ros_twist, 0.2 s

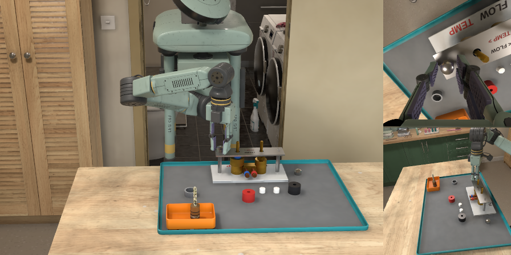R 623 35 115, 0 0 -100, 43 90 0, 34. Base. Camera 2307 -104 879, -92 2 -38, 3 100 0

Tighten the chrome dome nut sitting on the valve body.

twist: {linear: {x: 0.005, y: -0.001, z: 0.005}, angular: {x: 0.00, y: 0.00, z: 2.09}}
gripper: {position: 0.034}
cmd_vel: {linear: {x: 0.000, y: 0.000}, angular: {z: 0.00}}
